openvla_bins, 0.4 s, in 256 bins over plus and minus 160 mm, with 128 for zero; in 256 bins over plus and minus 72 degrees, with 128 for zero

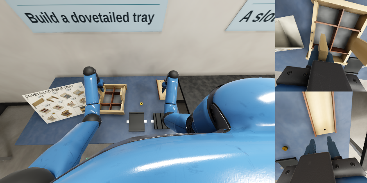R 259 0 867, -1 54 84, 100 0 1, 36. L -315 -11 794, 0 53 85, 100 2 -1, 19. Base. Camera 855, 0 -54 -84

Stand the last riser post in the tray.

173 133 142 128 128 127 97 128 128 128 128 128 128 0 128 128 128
